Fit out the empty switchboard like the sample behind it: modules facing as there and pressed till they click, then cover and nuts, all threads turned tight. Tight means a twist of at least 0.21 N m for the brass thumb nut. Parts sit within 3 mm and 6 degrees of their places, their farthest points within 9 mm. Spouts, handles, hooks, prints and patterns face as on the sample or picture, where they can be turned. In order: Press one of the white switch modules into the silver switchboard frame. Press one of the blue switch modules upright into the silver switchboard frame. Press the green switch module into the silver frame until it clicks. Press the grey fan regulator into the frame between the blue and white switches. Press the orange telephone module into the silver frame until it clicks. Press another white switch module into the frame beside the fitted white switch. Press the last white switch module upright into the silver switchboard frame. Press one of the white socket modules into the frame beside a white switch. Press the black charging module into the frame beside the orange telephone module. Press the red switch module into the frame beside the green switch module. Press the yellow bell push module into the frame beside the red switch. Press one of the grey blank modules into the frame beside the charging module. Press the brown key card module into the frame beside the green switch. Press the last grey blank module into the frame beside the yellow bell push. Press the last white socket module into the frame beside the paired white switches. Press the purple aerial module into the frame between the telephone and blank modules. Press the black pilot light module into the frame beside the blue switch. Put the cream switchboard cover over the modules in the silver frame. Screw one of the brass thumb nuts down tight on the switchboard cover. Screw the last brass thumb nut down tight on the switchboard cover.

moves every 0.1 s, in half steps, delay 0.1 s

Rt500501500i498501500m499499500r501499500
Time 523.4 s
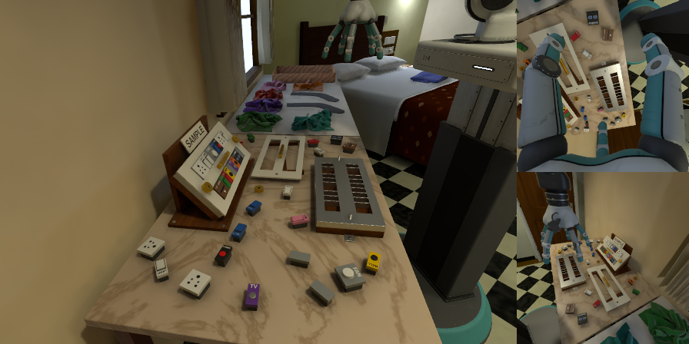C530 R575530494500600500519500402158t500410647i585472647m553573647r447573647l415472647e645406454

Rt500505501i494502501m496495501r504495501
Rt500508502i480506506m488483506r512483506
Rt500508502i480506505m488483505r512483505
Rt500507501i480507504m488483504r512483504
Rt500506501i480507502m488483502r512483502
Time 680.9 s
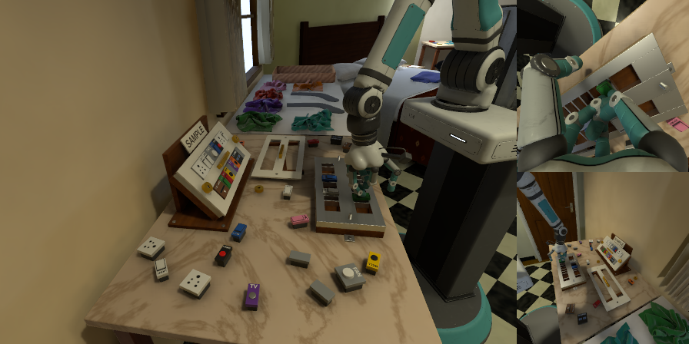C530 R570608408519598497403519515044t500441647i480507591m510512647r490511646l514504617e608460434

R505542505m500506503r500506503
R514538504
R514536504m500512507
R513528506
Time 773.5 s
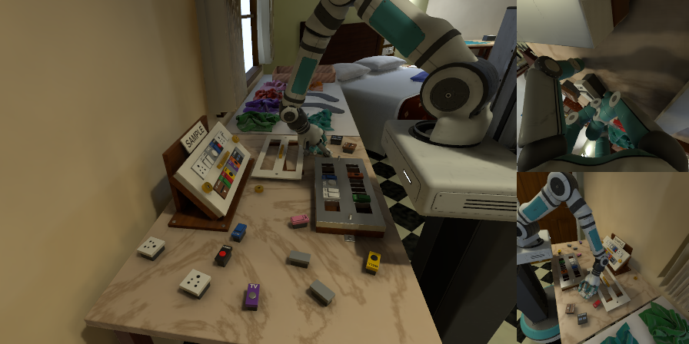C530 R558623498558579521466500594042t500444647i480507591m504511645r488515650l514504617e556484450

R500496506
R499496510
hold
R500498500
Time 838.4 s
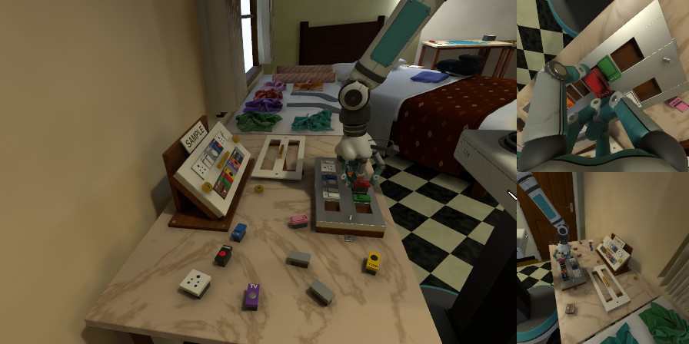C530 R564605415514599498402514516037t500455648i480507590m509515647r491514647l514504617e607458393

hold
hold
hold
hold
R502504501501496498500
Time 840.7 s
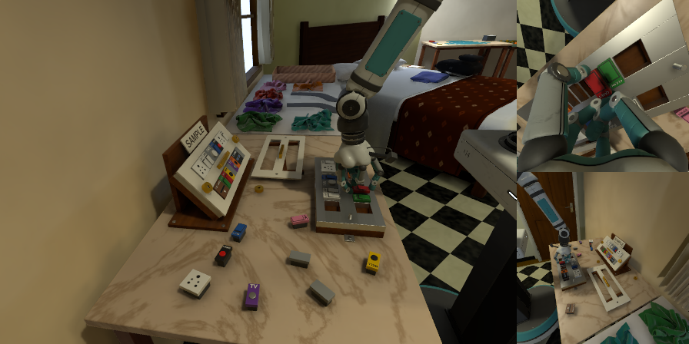C530 R565610415517599499402517513036t500456649i480507590m509515647r491514647l514504617e602461395

R499510502501500502500
R500512500
R500514500m501497499r501494497
hold
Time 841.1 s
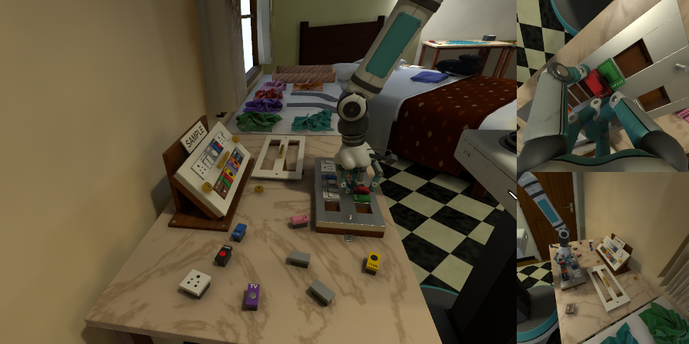C530 R565611415516599499402516513035t500455649i480507590m508514646r491513647l514504617e602461395

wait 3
Rt500509498m500498499r501496498l501501498
R502500501
hold
hold
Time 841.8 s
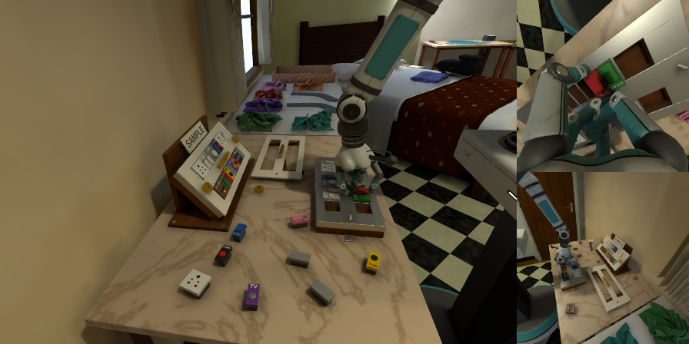C530 R565612415516599499402516513036t500456649i480507590m509515647r491514647l514504617e601462396

Rt500498500m501498500r499499500
Rt500496501m501499500r500499500
Rt500495501
Rt500495501m500499500
Rt500497500
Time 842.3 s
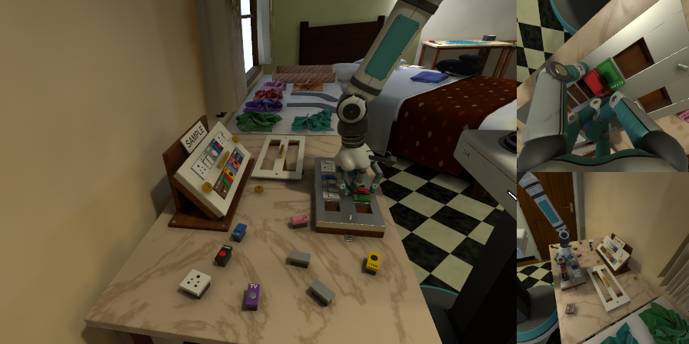C530 R565612415516599499402516513039t500451650i480507590m509515647r491514647l514504617e601462396

hold
Rt500498500
hold
Rt500498500
hold
Rt500498500
hold
R502494501t500488498l503501496
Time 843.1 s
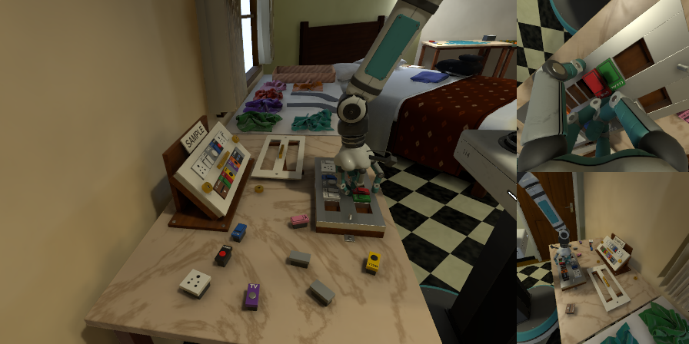C530 R565612415515599499402515513042t500446650i480507590m509515647r491514647l514504617e601462396

R500472500499500498500
R502454501497500495500
R523466498497500495500
R543492495497500495500t500502499
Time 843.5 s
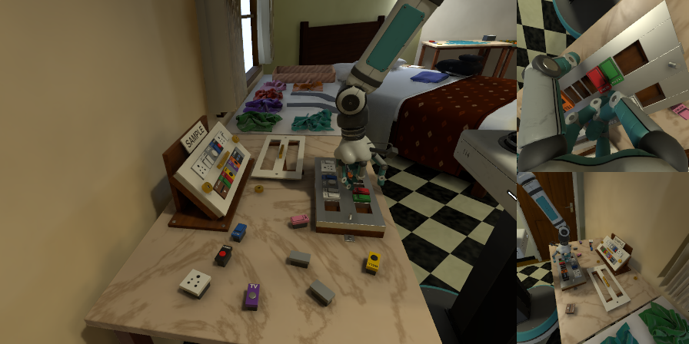C530 R565606415518598498402518513050t500435648i480507590m509514647r491514647l514504617e605459394

R534510497t500504499
R511510499t500505499
R502504501
hold
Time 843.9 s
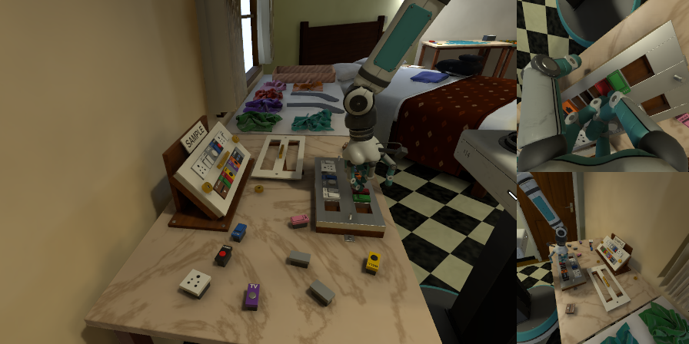C530 R571607414520598497403520513046t500439647i480507590m509514647r491513647l514504617e607459394

hold
R502504501
R502510501
R500522500
R499536498
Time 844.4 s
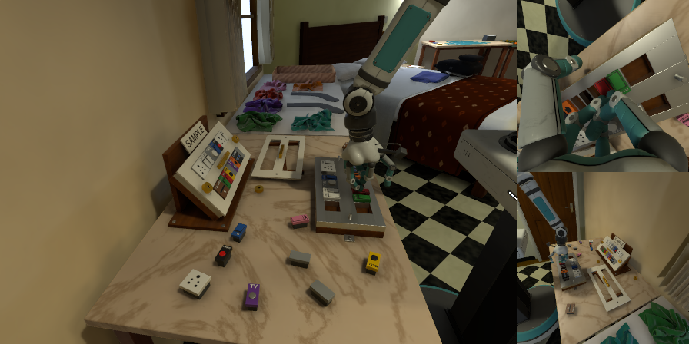C530 R570608414519598497403519513042t500440647i480507590m508510645r490510645l514504617e606459394

R501536496
R507530498
R506526500m504511507
R504522499
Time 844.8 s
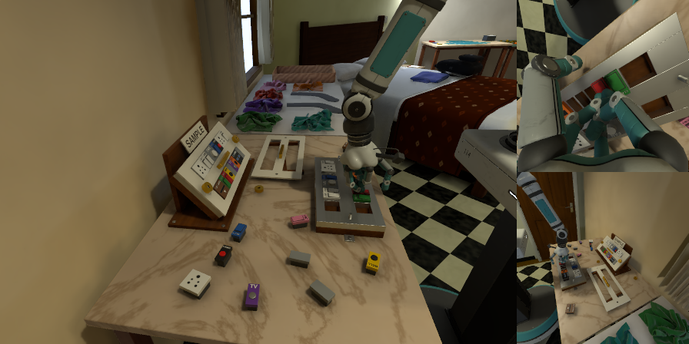C530 R570611414519598498403519513032t500440647i480507590m506501639r494501639l514504617e603460396

R504502499
R508470500t500502499
R506466502t500503499m502507504r499508505
R506480502m501503502r499503502
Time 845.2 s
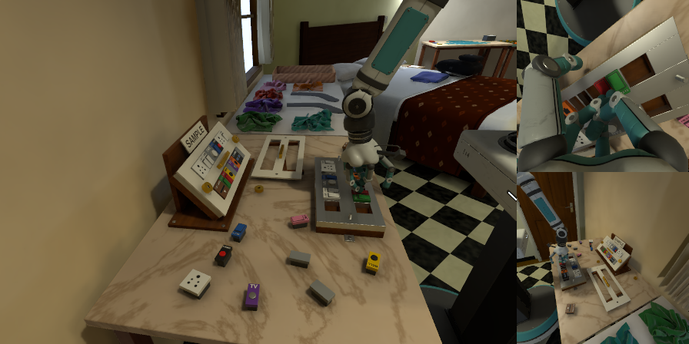C530 R570608414519598497403520513042t500441647i480507590m509511646r492511646l514504617e605459395

hold
hold
Rt500499500
Rt500498501
